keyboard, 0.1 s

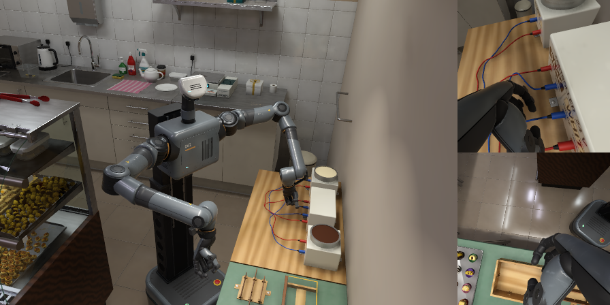R -28 1004 889, 49 58 -65, -55 78 28, 13, tips 17 26 108, 26 67 109, 6 44 75, -13 40 67. L 393 1179 1499, 30 82 -48, 2 -51 -86, 13, tips 17 -26 108, 26 -67 109, 6 -44 75, -13 -40 66. Base. Camera 1254, 2 49 87, 100 -3 0

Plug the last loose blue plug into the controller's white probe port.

L> a17 r12 w5 e5 l1
